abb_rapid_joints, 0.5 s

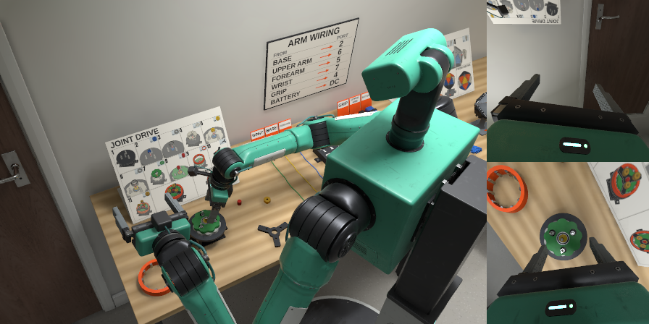R joints 56 -1 -76 88 -134 86 29, 518 186 921, 19 23 -95, 79 -62 1, 85. L joints -1 28 62 142 -100 78 -22, 402 470 1264, 97 -23 -7, 24 95 19, 110. Torso joints 721. Base. Camera -192 769 1996, 50 -52 -69, -72 -70 1
T_ROB_R: MoveAbsJ [56.1,-1.0,-76.2,88.2,-134.3,85.9,29.1], vmax, fine, tool0;
T_ROB_R: g_MoveTo 84.9;
T_ROB_L: MoveAbsJ [-0.8,28.2,61.7,141.5,-99.7,78.0,-21.6], vmax, fine, tool0;
T_ROB_L: g_MoveTo 110.0;
Set_torso [720.7];
Set_base [0.0,0.0,0.0];

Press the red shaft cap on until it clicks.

T_ROB_R: MoveAbsJ [50.5,15.6,-73.4,101.6,-138.6,85.7,37.6], vmax, fine, tool0;
T_ROB_R: g_MoveTo 34.1;
T_ROB_L: MoveAbsJ [-0.9,28.1,61.7,141.4,-99.7,78.0,-21.8], vmax, fine, tool0;
Set_base [0.0,-0.2,0.0];
